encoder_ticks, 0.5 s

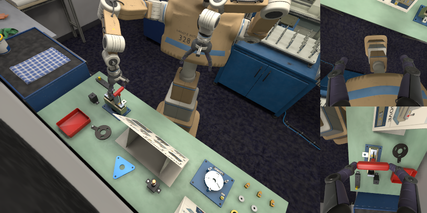R joints 111 33 -120 79 -75 21 150, 456 -333 247, 0 0 -100, 97 -26 0, 73, tips 0 -47 146, 0 43 147. L joints 140 0 -99 102 -68 47 -73, 281 38 416, 0 0 -100, 0 -100 0, 126, tips 0 75 146, 0 -74 147. Torso joints 657. Base. Camera 989 41 1004, -56 -13 -82, -31 95 6
3310,2418,679,2947,1196,2283,3751,73,0,-47,146,0,43,147,3642,2048,922,3207,1272,2580,1219,126,0,75,146,0,-74,147,657,0,0,2048

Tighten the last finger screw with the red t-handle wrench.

3328,2413,675,2936,1181,2304,3712,58,0,-14,139,0,-2,133,3642,2049,923,3208,1272,2580,1220,126,0,75,146,0,-74,147,657,0,0,2048
